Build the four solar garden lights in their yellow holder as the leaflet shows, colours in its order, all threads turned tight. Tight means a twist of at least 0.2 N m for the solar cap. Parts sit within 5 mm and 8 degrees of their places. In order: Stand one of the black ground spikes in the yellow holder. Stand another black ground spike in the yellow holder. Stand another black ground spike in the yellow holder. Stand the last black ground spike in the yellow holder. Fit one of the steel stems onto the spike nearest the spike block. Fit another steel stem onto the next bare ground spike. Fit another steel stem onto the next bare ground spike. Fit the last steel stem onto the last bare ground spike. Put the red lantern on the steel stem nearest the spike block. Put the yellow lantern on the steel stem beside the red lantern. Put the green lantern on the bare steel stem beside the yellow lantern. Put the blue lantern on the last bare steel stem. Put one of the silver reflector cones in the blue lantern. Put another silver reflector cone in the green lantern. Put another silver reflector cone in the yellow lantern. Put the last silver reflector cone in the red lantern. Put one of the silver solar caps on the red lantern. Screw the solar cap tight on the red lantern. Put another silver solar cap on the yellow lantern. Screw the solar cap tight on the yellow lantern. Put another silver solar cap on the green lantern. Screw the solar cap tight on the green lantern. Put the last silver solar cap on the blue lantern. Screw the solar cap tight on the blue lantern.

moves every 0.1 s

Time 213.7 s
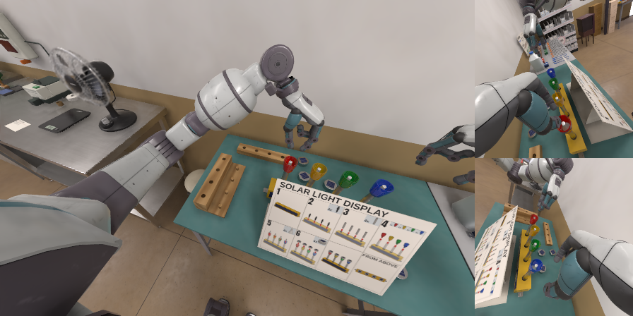C549 R636580316500600500435500576037t521519653i521597654m509555592e667542189 L552589347495599484403500525007t521461653i524422655m509447589e437597346

Lm500500503
Re500495500 Lm500499502
Lm500499502
Re500493499
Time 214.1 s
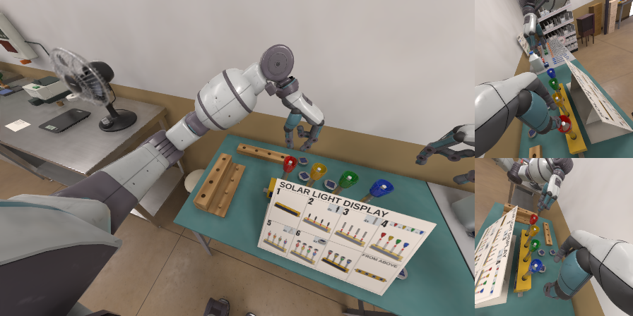C549 R636580317500600500435500576037t521519653i521597654m509555592e667541189 L552589347495599484403500525008t521462654i524422655m509447592e437597347

Lm500499501
Re500493499
hold
Re500493499
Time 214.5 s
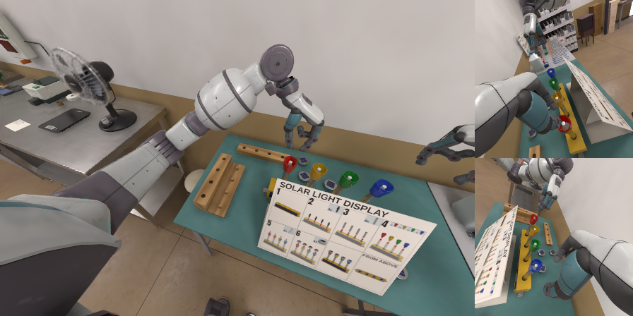C549 R636580316500600500435500576037t521519653i521597654m509555592e667538188 L552589347495599484403500525008t521462654i524422655m509446593e437597346

hold
Re500493499
hold
Re500493500
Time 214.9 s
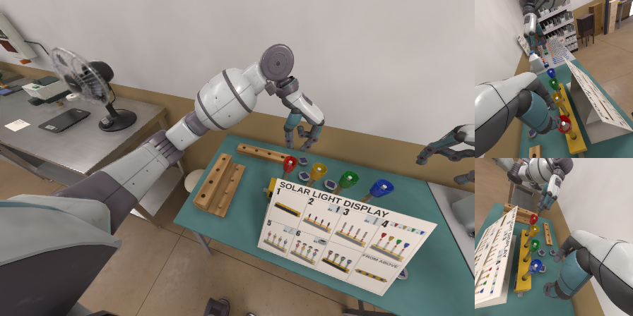C549 R636580316500600500435500576037t521519653i521597654m509555592e667535188 L552589347495599484403500525008t521462654i524422655m509446593e437597346

hold
Re500493500
hold
Re500493500
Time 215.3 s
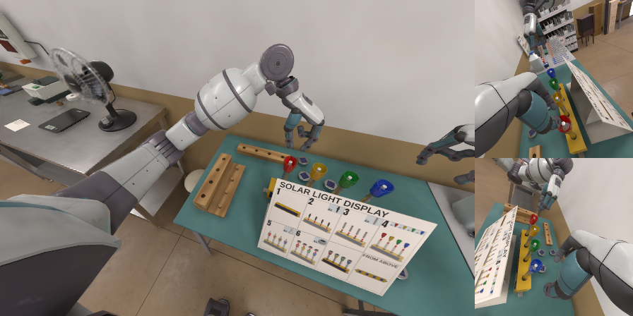C549 R636580316500600500435500576037t521519653i521597654m509555592e667533188 L552589347495599484403500525008t521462654i524422655m509446593e437597347

hold
Re500492500
hold
R501499500
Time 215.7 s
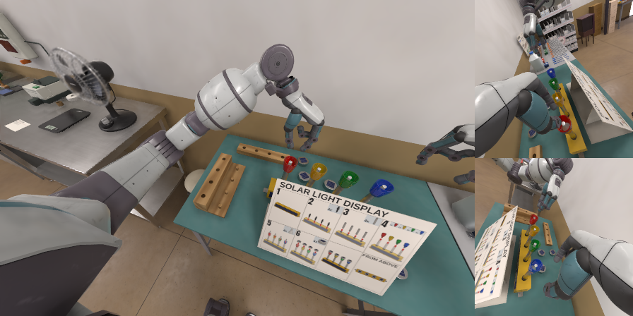C549 R636580316500600501435499576037t521519653i521597654m509555592e666530188 L552589347495599484403500525008t521462654i524422655m509446593e437597347

hold
R500500500
hold
hold
Le496494502
